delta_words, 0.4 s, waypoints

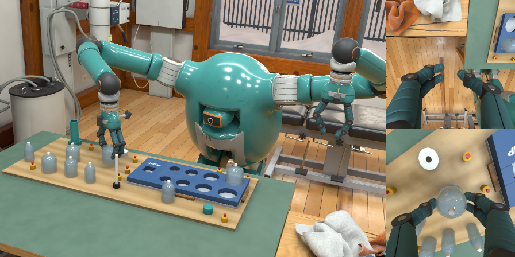R -244 628 1360, 0 100 0, 71 0 -71, 50, tips 0 -34 145, 12 33 146, -12 34 146. L 430 446 1192, 0 100 -1, -92 0 39, 24, tips 0 21 146, 12 -20 147, -12 -20 147. Base. Camera 690, 2 36 93, 100 -6 0

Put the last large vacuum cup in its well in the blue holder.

R right 131 up 30 near 68 close 15t500512498i500490498m500489498 L right 0 open 1t500500500i500500500m500500500 B500500500
